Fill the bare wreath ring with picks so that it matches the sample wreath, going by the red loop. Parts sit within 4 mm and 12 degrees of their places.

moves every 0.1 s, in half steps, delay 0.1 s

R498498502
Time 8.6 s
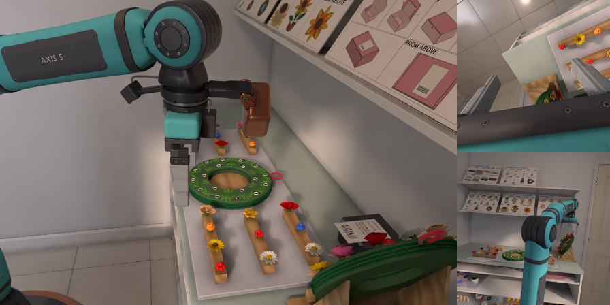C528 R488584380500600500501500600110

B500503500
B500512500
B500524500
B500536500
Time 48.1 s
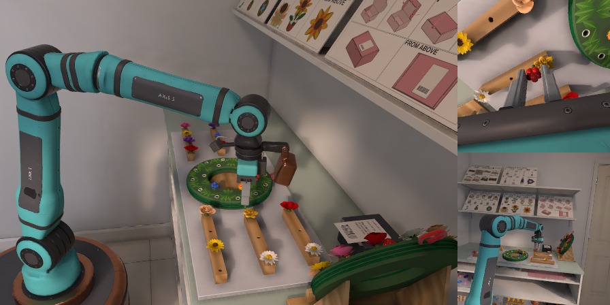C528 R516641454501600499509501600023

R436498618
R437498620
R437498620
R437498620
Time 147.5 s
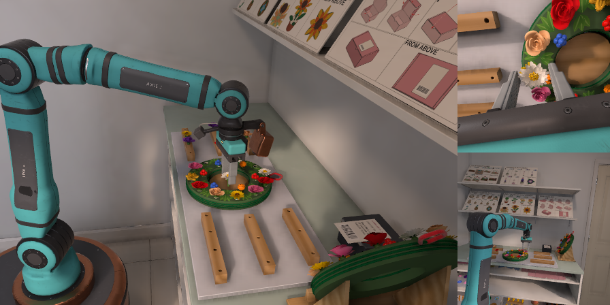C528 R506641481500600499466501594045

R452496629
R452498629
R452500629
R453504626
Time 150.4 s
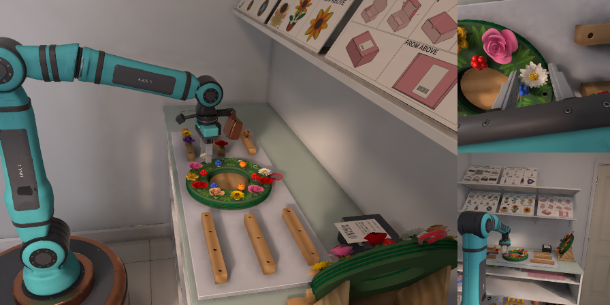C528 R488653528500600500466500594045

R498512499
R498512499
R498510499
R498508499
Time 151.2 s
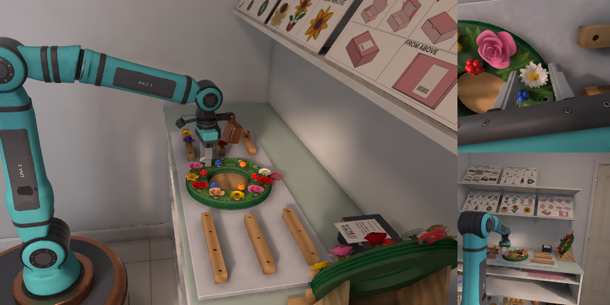C528 R488656528500600500466500594045

hold
hold
hold
R499486497
R498470499
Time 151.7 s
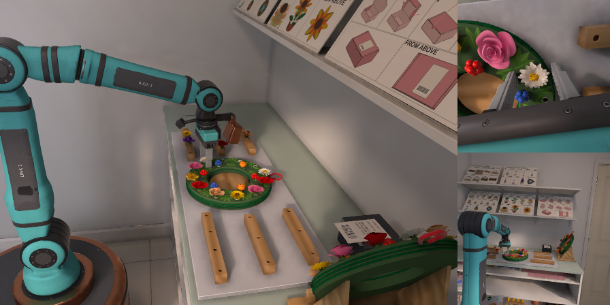C528 R488656528500600500466500594053

R503454510
R508448524501496498513
R519458549500494500500
R528472574500494500500
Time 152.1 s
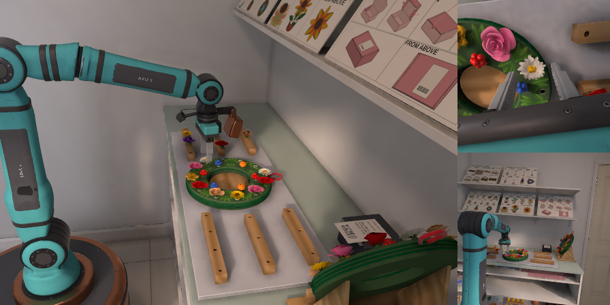C528 R489650530500600500466500594053

R536486592500494500500
R539494599500494500500
R535496591500494500500
R530500579500494500500
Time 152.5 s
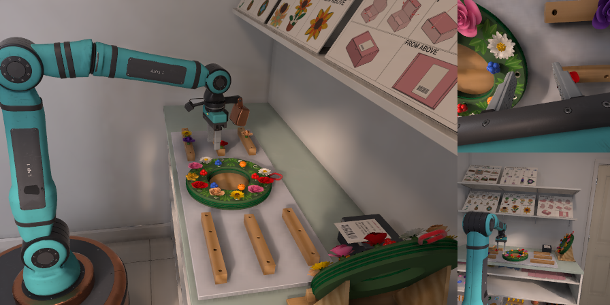C528 R495647544500600499462501593066

R524500562503494499500
R517502547
R509500528
R503500512500498500500
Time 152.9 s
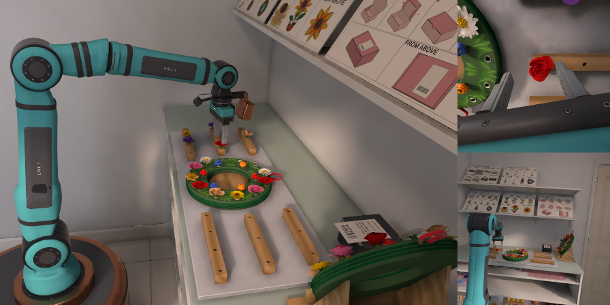C528 R500647557500600500459500591066

hold
hold
R496512500500500500490
R493528501
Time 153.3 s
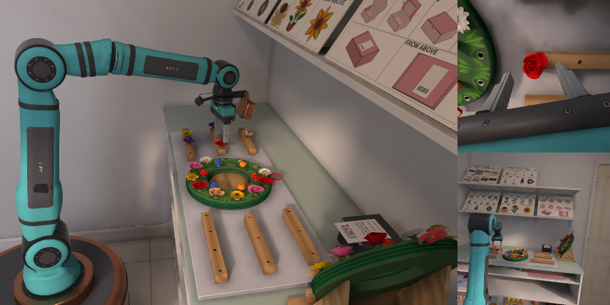C528 R501647559500600499458501591066

R493538501
R494536499
R496526498
R496516498
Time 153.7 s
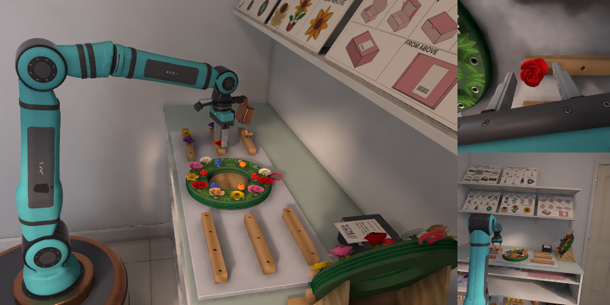C528 R500653559500600499458501591056

R498506499
R498502499501500498480
hold
R499500497
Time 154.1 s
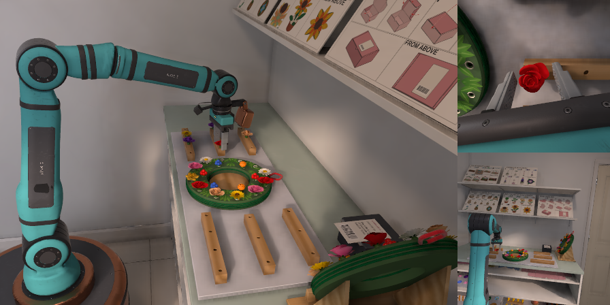C528 R500656559500600499458501591053

hold
hold
R499498497500500500493
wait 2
R499478497
R498456495
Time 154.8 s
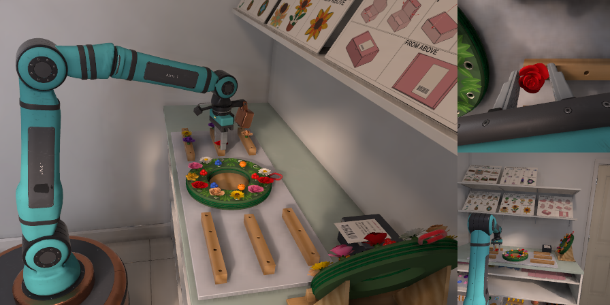C528 R500656559500600500458500591043

R499430484
R500420467
R504436429
R507462400
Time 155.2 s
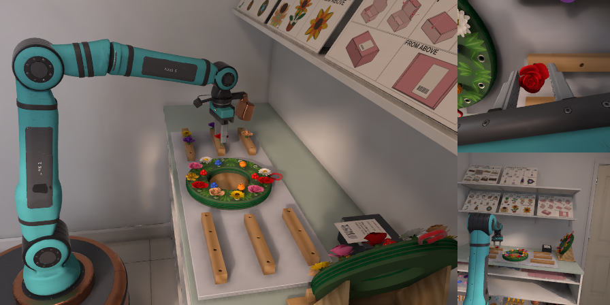C528 R500647557501600500458500591043

R507496393
R505520408
R501536439
R501540465
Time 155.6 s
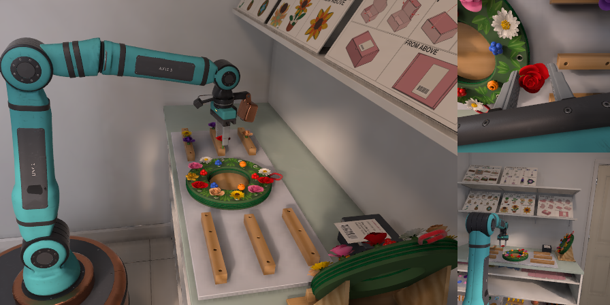C528 R501644540500600500458500591043

R499528484
R498512495500500500500
hold
hold
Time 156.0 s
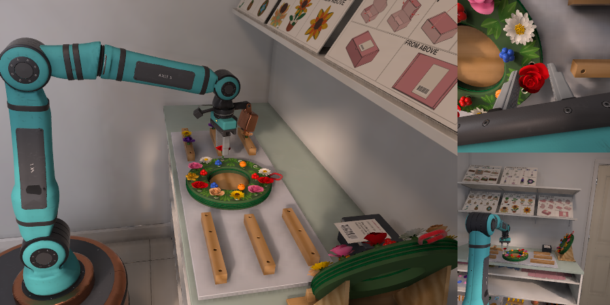C528 R502649536500600500458500591043

R498498499
R496500498
R495502496
R495506496
R496508498
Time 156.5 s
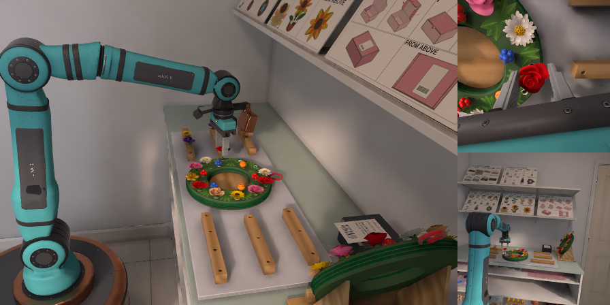C528 R501650535500600500458500591043

R498510499
R498512499
R498512499
R498512499
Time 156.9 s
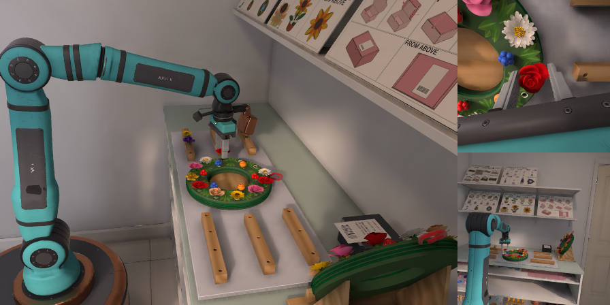C528 R501652535500600500458500591043

R498512499
R498512499
R498512499
R498510499
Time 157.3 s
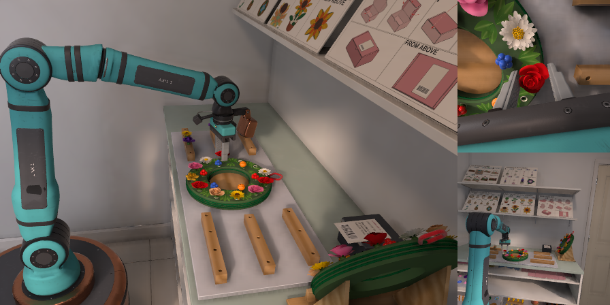C528 R501655535500600500458500591043

R498506499
hold
hold
R498500499500500500510
R498500499500500500508
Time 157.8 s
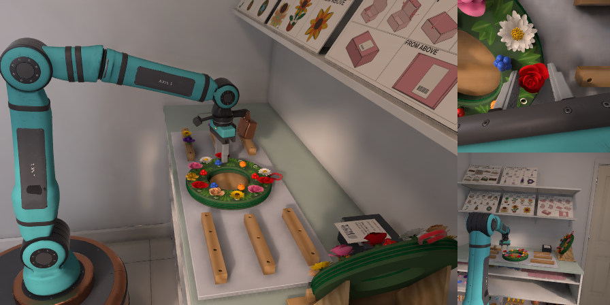C528 R501656535500600500458500591043

hold
hold
R497490497
R499476497
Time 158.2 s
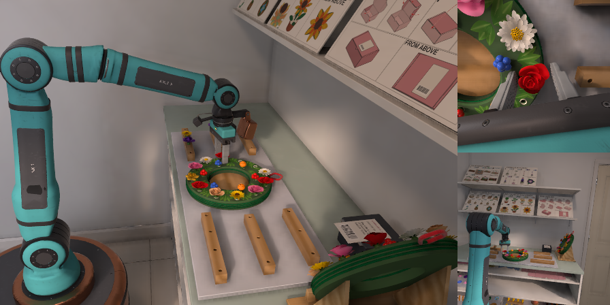C528 R501656535500600500458500591051

R494460504500506500500
R484450517500522500500
R468452536500536500507
R452464560500544500500
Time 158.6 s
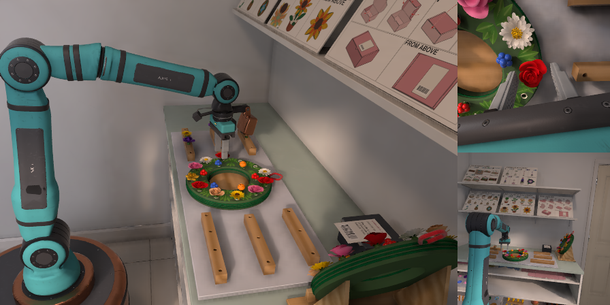C528 R500651536500600500462500593051

R438478578500546500500
R430490587500546500500
R429496589502546500500
R428498589502546500500
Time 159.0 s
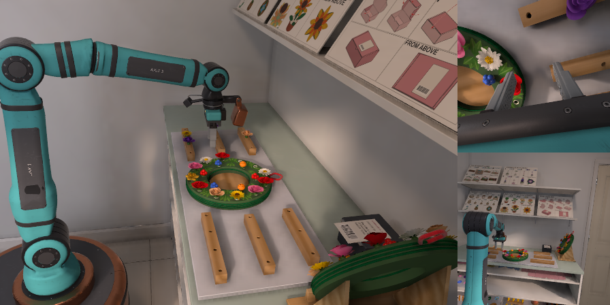C528 R491647549500600499489501599058

R427498590502546500500
R427498589500548500500
R431498586500548500500
R439500577502546500500
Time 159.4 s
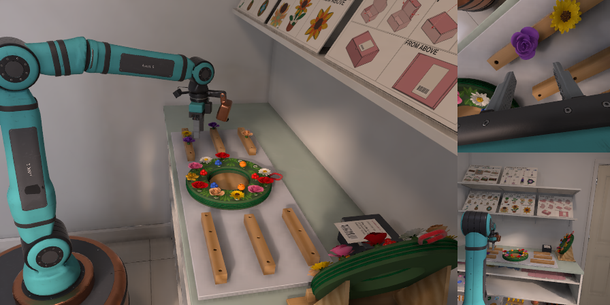C528 R478647565500600499518501598058

R449500563502544501500
R461502547503538501500
R472502531501528502500
R484500517500516500500
